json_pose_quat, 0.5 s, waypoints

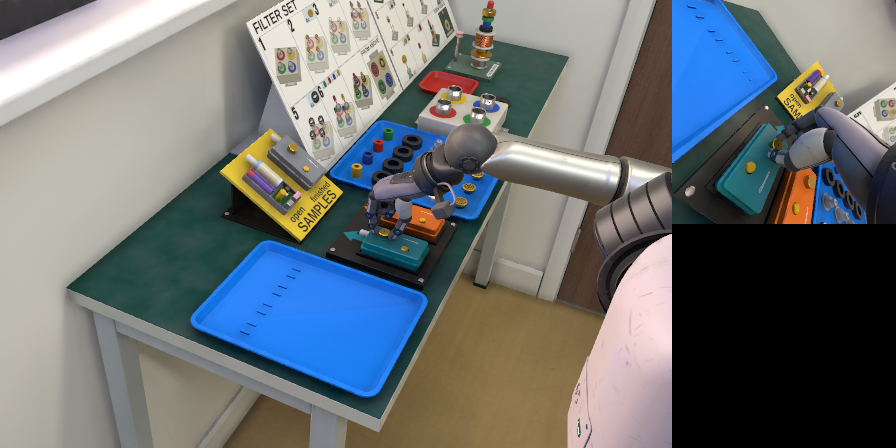R 371 -407 51, 3 -1 -100, 98 -17 3, 6, tips 13 27 104, 13 53 106, 6 37 56, -8 35 49. Base. Camera 259 443 697, 17 -78 -60, -96 -26 6
{"arm": {"position": [0.371, -0.407, 0.051], "rotation": [0.014, 0.766, 0.642, 0.008], "gripper": 0.006, "thumb": [0.013, 0.027, 0.104], "index": [0.013, 0.053, 0.106], "middle": [0.006, 0.037, 0.056], "ring": [-0.008, 0.035, 0.049]}, "base": [0.000, 0.000, 0.000]}

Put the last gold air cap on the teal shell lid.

{"arm": {"gripper": 0.010, "thumb": [0.012, 0.023, 0.104], "index": [0.013, 0.057, 0.106], "middle": [0.006, 0.037, 0.057]}}
